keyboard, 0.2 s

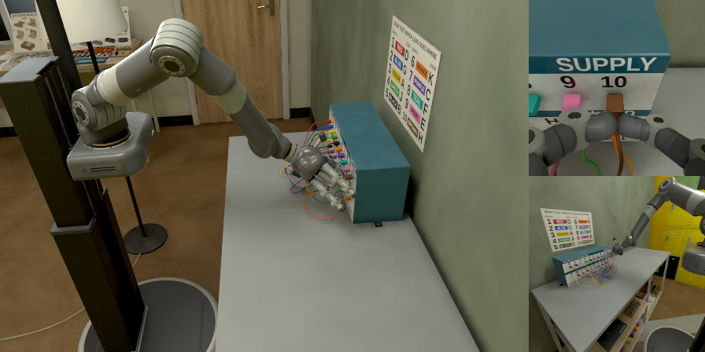R 207 738 1076, 85 53 2, 0 4 -100, 0, tips 0 -12 158, 30 122 159, 0 9 161, -30 121 160. Base. Camera 893, -3 55 83, 100 5 0

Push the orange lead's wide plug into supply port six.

> d2 w1 thumb 0 -1 0 middle 0 -1 0
